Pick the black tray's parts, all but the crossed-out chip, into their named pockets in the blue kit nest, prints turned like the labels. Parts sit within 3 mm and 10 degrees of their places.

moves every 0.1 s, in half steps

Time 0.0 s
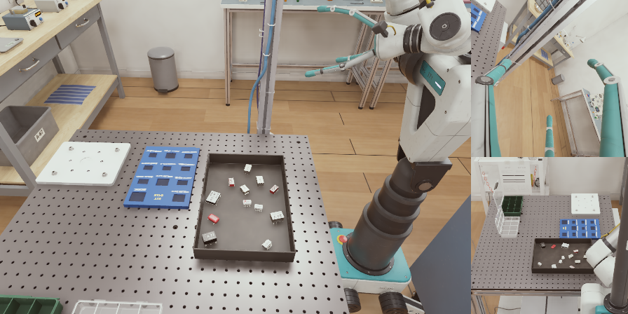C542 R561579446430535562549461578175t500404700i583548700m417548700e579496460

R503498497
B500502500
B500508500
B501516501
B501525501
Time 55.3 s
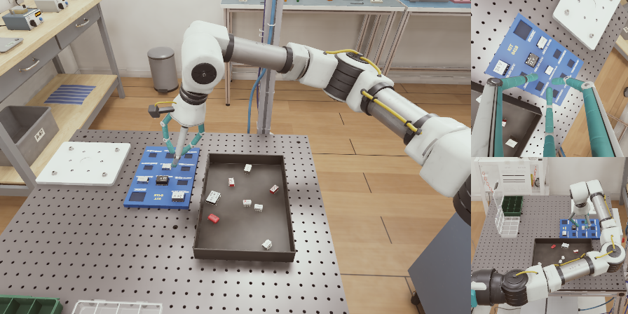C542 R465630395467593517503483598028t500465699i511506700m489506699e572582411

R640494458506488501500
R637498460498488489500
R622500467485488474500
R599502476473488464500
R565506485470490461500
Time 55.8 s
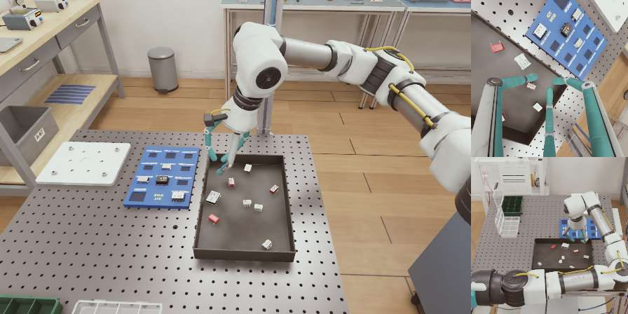C542 R494629388473596511493486599028t500465699i511506700m489507699e591582415

R535506491472492467500
R515506495484496480500
R505504497
hold
hold
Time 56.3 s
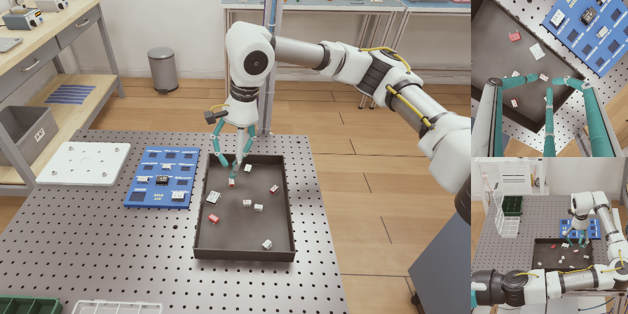C542 R499631386487599499489500599028t500465699i511506700m489507699e589582415

hold
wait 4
R505504497
R505514497
R505526497
R505534497
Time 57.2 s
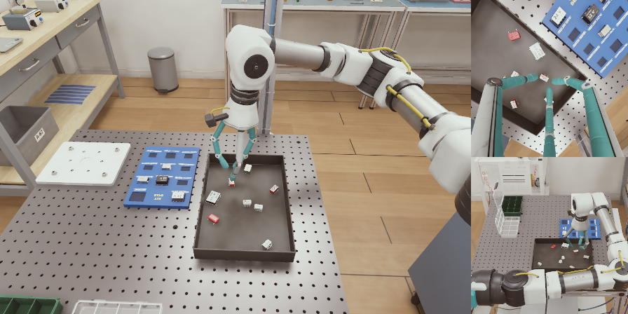C542 R499633386487599499489500599028t500465699i511506700m489507699e590582415

R505540497
R502538498
R502528498
R500516498
hold
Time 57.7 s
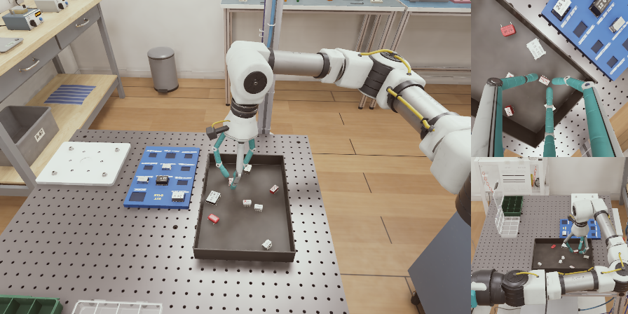C542 R499641386488599499489500599028t500465699i511506700m489507699e592583415

hold
hold
Rt500503500i498499500m502499500
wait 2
Rt500503500i498499500m502499500
Ri498499500
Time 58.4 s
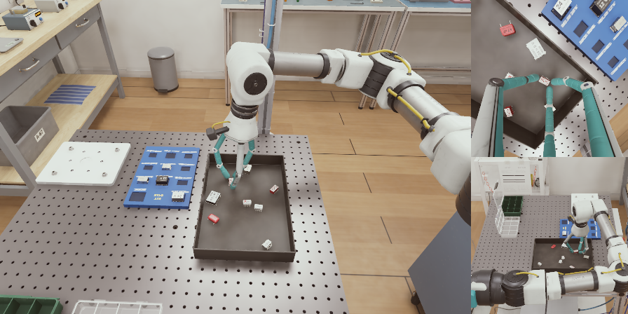C542 R499642386487599499489500599023t500468699i510505700m491506699e592583415

Rt500503500i498499500
Rt500503500i497499500m502499500
Rm502499500
Rt500503500i498499500m502499500
Ri497497499
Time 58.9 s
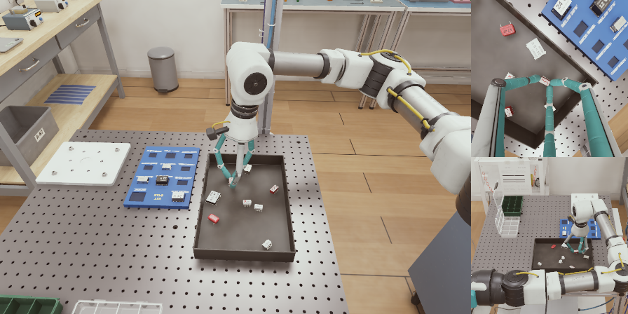C542 R499642386487599499489500599017t500472700i507504700m493504700e592583415

Rm502498500
Ri497496498
Rm502497500
Rt500503500
R503492497i498496499m502497499
R503482497m502498499
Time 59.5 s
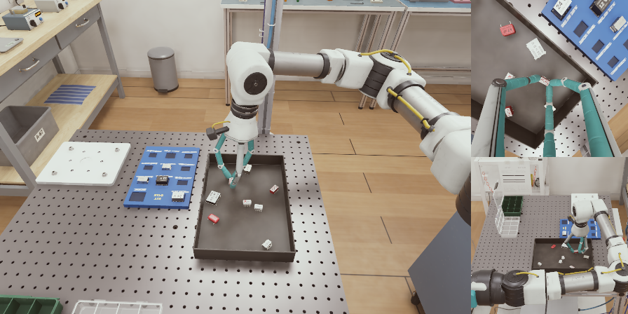C542 R499642386487599499489500599015t500471700i506503699m494503700e592583415

R500466498501504504500
R498454498504512511500
R490446500509530524500
R481448502511550533500
R466460505506572538500
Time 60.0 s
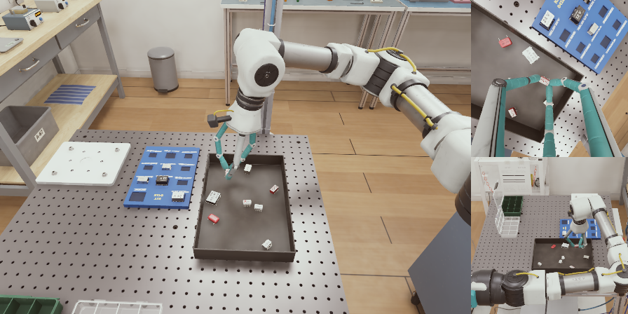C542 R497633387476597506505495600015t500471700i506503700m494503700e594582416

R456478507498586536500
R447490509488594528500e469498500
R442496512481596521500e452496496
R440496514476596515500
R440496514475598511500
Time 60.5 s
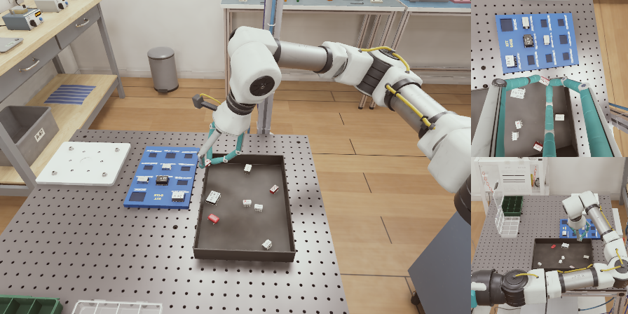C542 R486630390466592519562506578015t500471700i506503700m494503700e587581415

R439498516472598504500
R440504514471596494500
R442512514472588480500
R448518511476576470500
R463524509482552472500
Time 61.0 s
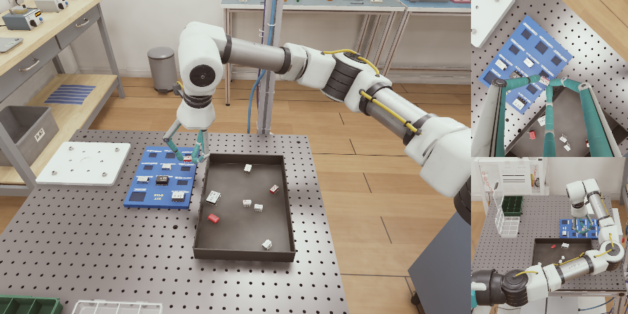C542 R473632394489598517599510511015t500471700i506503700m494503700e564581408

R480526506488532479500
R495522503
R500516498
hold
hold
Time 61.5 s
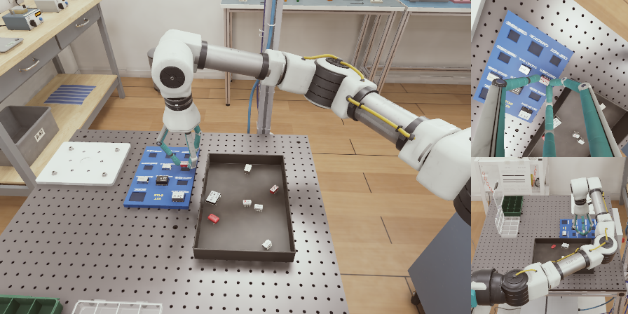C542 R471637395500599512600500496015t500471700i506503700m494503700e557583404

hold
hold
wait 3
R504500499
R504502499
R505508497
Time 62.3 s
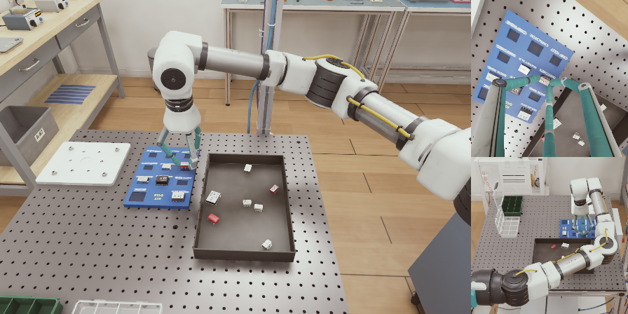C542 R471638395500599512600501497015t500471700i506503700m494503700e557583404

R505510497
R503510497
R502506498
hold
R502500498
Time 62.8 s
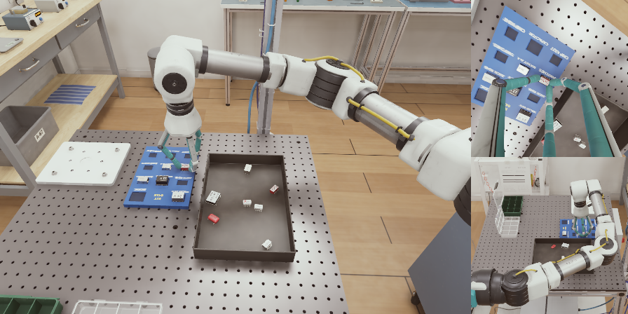C542 R471640395500599512600501497015t500471700i506503700m494503700e557583404

hold
hold
Rt500497500i502501500m498501500
hold
hold
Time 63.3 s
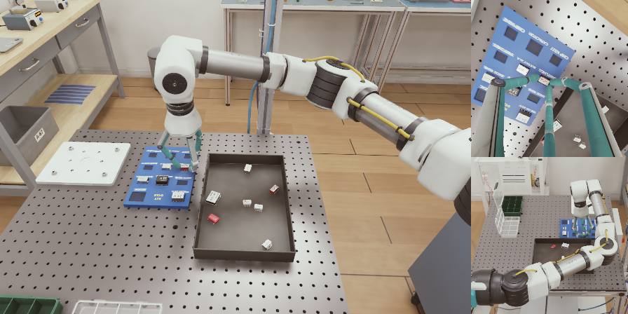C542 R471640395500599512600501496018t500469700i507503699m494503699e557584404

Rt500497500i502501500m498502500
Rt500497500i502502500
Rt500497500i502501500m497502500
Rt500497500m496502501
Rt500497500m495502502
Rm496502501
Rm496502501
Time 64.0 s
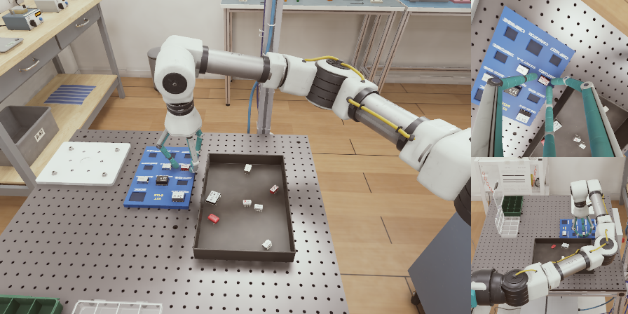C542 R471640395500599512600501496026t500463700i510505700m491505699e557584404

R500498498500500498500
Rm498501501
Rm499500501
R503498497m501499501
R503496497
R502490498
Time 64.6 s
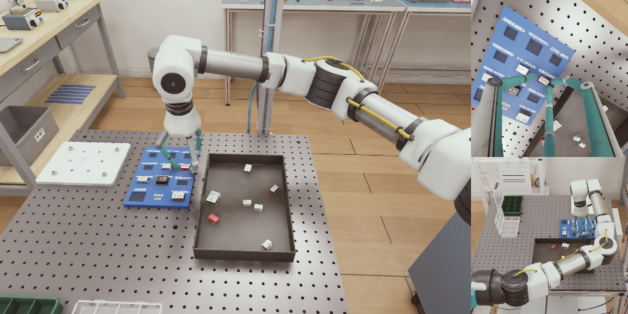C542 R471640395501599512600500496026t500462700i510505700m491505700e557583404

R502480498500500502500
R509466498502500511500
R519456496506502520500t500501500i501501500
R542456497510504537500
R565462493512506550500t500501499i501502500
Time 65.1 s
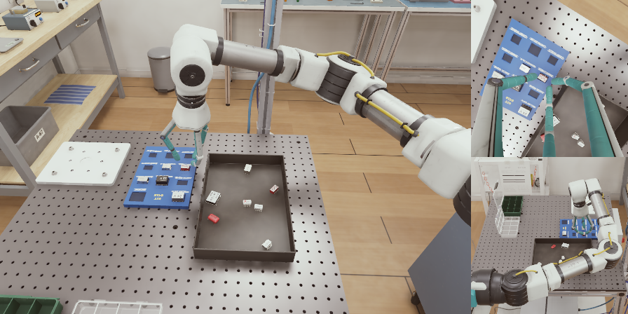C542 R474633395486598517599515495026t500463700i511505700m491504700e564582408

R590476493510510547500t500501499
R604486492507512534500
R606496490503514517500
R606498492499516506500
R604496492495518493500
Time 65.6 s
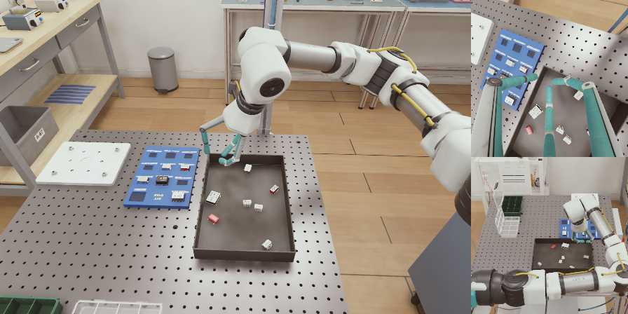C542 R495631394469592523593535487026t500464699i511507700m491504700e593582416

R599498495494518482500
R585498496491518463500
R566498498490518451500
R542496497490514451500
R523496497492508459500
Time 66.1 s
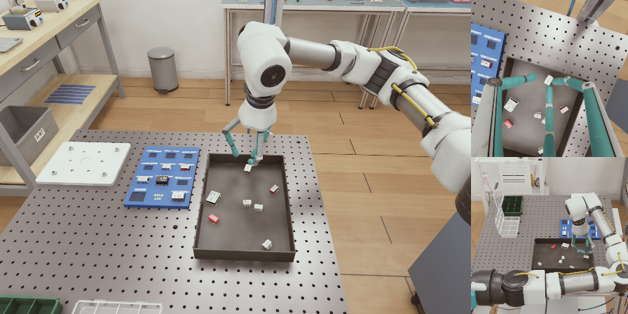C542 R512631394498598520596507473026t500464699i511507700m491504700e593582415

R511496496497504477500
hold
R502496498
hold
hold
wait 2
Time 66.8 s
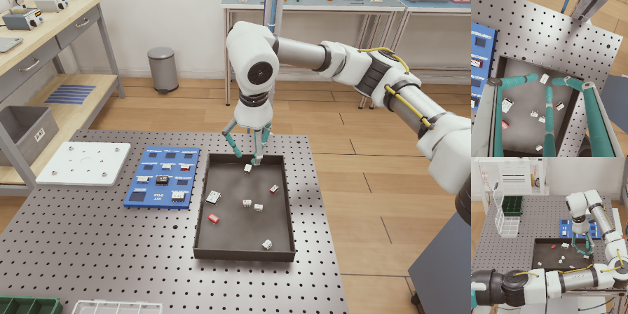C542 R513631394505598519596500472026t500464699i511507700m491504700e588582415

R501506496
R501514496
R500528498
R500536498
R502540498
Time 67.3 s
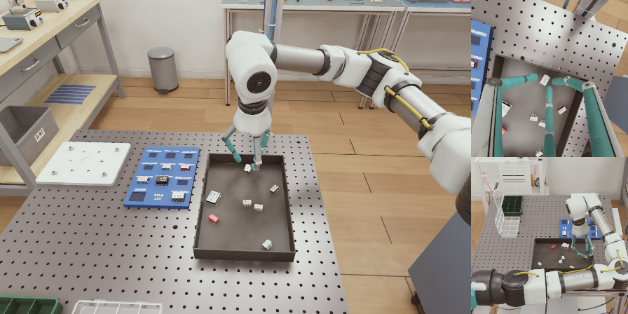C542 R513636394505598519596500472026t500464699i511507700m491504700e589583415

R503540497
R502528498
R502516498
R500504498
hold
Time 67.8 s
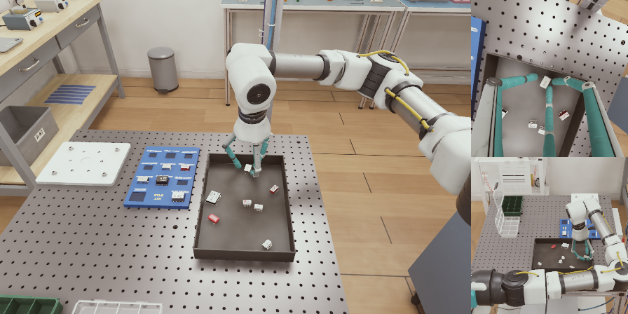C542 R513641394505598519596500472026t500464699i511507700m491504700e590584415

hold
Rt500502500i498498500m501500499
Rt500502500
Rt500502501
Rt500502501i498499500
Rt500502500
Rt500504500
hold
